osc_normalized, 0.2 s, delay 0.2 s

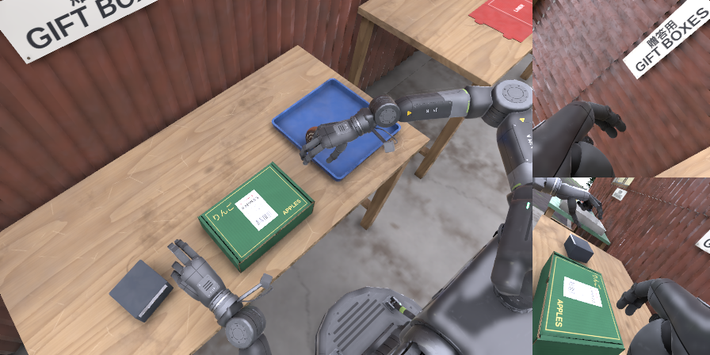R 534 -41 998, 17 39 -91, 37 83 42, 70, tips 15 4 125, 24 89 125, 6 89 125, -10 40 66, -21 39 59. L 527 411 1020, 84 12 -53, -53 -7 -85, 70, tips 15 -4 125, 24 -89 125, 6 -89 126, -10 -40 66, -22 -39 60. Camera 177 418 1855, 41 -31 -86, -64 -77 -2

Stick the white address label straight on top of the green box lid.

done
